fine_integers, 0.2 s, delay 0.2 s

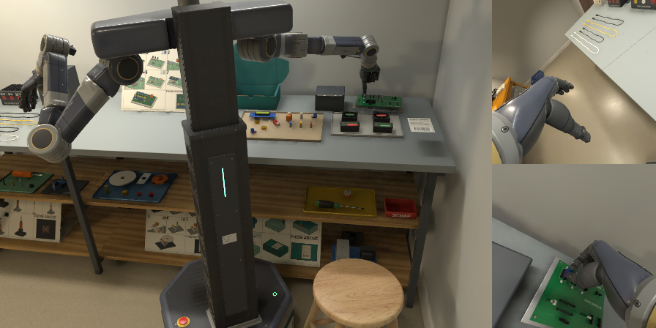R 329 -782 856, -7 1 -100, 78 -62 -5, 0, tips 15 36 125, 16 56 127, 7 45 63, -10 43 56, -22 42 51. L 273 470 1027, 0 0 -100, -58 -82 -1, 96, tips 15 12 123, 21 -106 124, 4 -106 125, -13 -107 122, -28 -104 102. Base. Camera -1222 242 1545, 83 -25 -50, -32 -95 -6
32907,-78168,85561,-27953,-13553,870,0,1530,3637,12511,1601,5640,12681,659,4509,6289,-996,4337,5562,-2183,4191,5084,27258,46972,102724,-29902,9464,-26,9600,1502,1199,12308,2110,-10566,12423,399,-10620,12530,-1254,-10689,12155,-2815,-10437,10222,0,0,0

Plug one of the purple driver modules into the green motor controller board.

32891,-78075,84495,-27933,-13555,874,53,1732,5459,11847,1879,3635,11883,659,4514,6285,-1008,4364,5542,-2123,4148,5118,27265,47029,102693,-29914,9467,-28,9600,1502,1199,12308,2111,-10567,12423,399,-10620,12530,-1255,-10689,12155,-2816,-10437,10222,4,7,6
